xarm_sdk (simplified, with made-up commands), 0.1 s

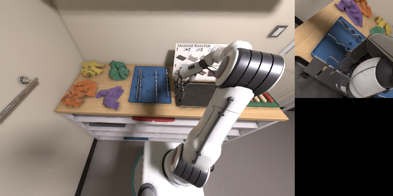R 572 -75 961, 4 3 -100, -2 100 3, 0, tips 21 56 176, 34 77 178, 8 76 178, -15 60 80, -31 60 72. Base. Head 3 53. Camera 16 159 1535, 60 3 -80, 5 -100 0
arm.set_servo_cartesian([572.4, -74.7, 960.9, 178.2, 2.1, -178.9])
arm.set_gripper_position(0)
arm.move_thumb(21.1, 56.3, 176.4)
arm.move_index(33.7, 76.6, 177.8)
arm.move_middle(8.4, 76.3, 178.1)
arm.move_ring(-14.5, 60.3, 79.6)
arm.move_little(-31.3, 59.7, 72.2)
base.move(0.0, 0.0, 0.0)
head.move(2.9, 53.1)

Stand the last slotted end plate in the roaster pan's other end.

arm.set_servo_cartesian([573.6, -74.7, 952.0, 176.9, 3.4, -178.6])
arm.move_thumb(23.1, 69.7, 172.1)
arm.move_index(32.4, 69.6, 175.1)
arm.move_middle(7.9, 68.8, 174.3)
arm.move_ring(-14.8, 60.7, 79.2)
arm.move_little(-30.4, 59.0, 72.0)
